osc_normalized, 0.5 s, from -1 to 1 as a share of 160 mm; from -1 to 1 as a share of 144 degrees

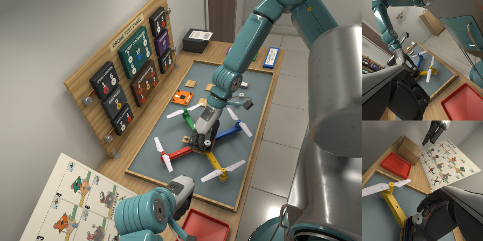R 454 -59 103, 0 0 -100, 36 93 0, 30, tips 15 25 124, 24 69 125, 7 70 125. L 396 194 182, 0 0 -100, -8 100 0, 0, tips 21 -44 80, 17 -47 124, 6 -43 74. Base. Camera 234 378 778, 38 -54 -75, -88 -47 -11

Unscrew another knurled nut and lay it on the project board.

[-0.002, -0.001, -0.002, -0.002, -0.001, -0.070, 0.38, 0.000, 0.000, 0.000, 0.000, 0.000, 0.000, 0.000, 0.000, 0.000, 0.000, 0.000, 0.000, 0.000, 0.000, 0.000, 1.00, 0.000, 0.000, 0.000, 0.000, 0.000, 0.000, 0.000, 0.000, 0.000, 0.000, 0.000, 0.000]
